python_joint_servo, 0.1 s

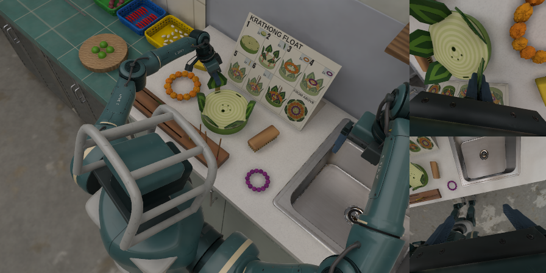R joints -12 146 39 72 -37 115 -159, 371 -305 1456, 0 0 -100, 0 -100 0, 110. L joints 86 35 -96 43 -64 74 -24, 629 293 1013, 9 -37 -92, 47 83 -29, 5. Torso joints 492. Base. Camera -86 -271 2109, 38 34 -86, 66 -75 0
right.servo_j([-0.206, 2.554, 0.679, 1.261, -0.652, 2.005, -2.770])
right.gripper.move(0.110)
left.servo_j([1.502, 0.618, -1.681, 0.758, -1.118, 1.296, -0.419])
left.gripper.move(0.005)
torso.move(0.492)
base.move(0.000, 0.000, 0.000)

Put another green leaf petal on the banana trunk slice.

left.servo_j([1.500, 0.617, -1.681, 0.756, -1.118, 1.295, -0.419])
left.gripper.move(0.000)
